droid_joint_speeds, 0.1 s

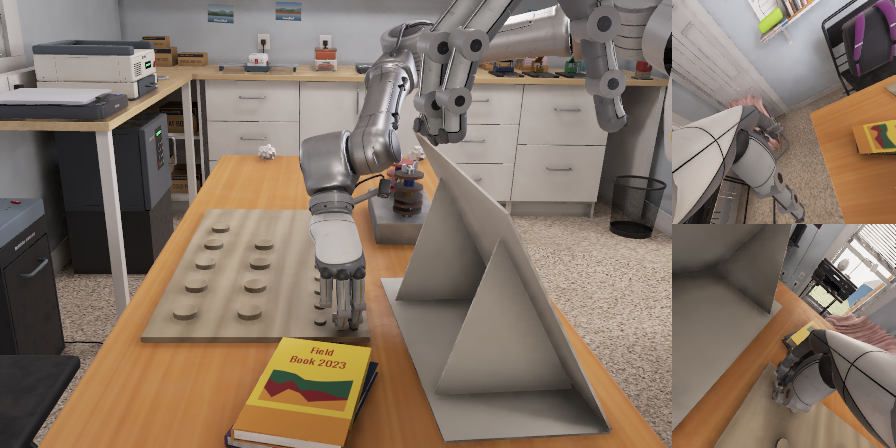R joints 65 53 -82 101 94 -37 -28, 619 -126 25, 0 0 -100, 17 99 0, 9, tips 16 36 134, 26 62 136, 7 61 135, -11 44 64. L joints 62 64 -30 120 65 -98 57, 638 285 388, 0 0 -100, -100 0 0, 104, tips 9 10 133, 25 -112 135, 6 -113 135, -11 -113 131. Torso joints 652. Base. Camera 864 626 453, -27 -90 -34, -96 28 2

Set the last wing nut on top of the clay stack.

[0.20, 0.13, -0.06, 0.15, 0.12, -0.02, 0.08, 1.00, 0.002, -0.010, 0.004, -0.001, -0.014, 0.004, 0.000, 0.000, 0.000, 0.000, 0.008, -0.016, -0.03, 0.01, 0.00, 0.03, -0.02, 0.02, 0.01, 0.00, 0.000, 0.000, 0.000, 0.000, 0.000, 0.000, 0.000, 0.000, 0.000, 0.000, 0.000, 0.000, 0.014, 0.000, 0.000, 0.00]
